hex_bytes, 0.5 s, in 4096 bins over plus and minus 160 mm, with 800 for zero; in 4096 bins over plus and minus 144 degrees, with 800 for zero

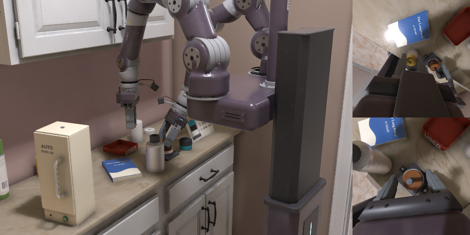R -55 545 1513, -50 85 -18, -34 0 94, 75. L -164 435 1381, 1 100 -1, 10 1 100, 27. Base. Camera 614, 0 29 96, 100 1 0

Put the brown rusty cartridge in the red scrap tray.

7EC7F98068008008007F4800800800800800800C50800800800
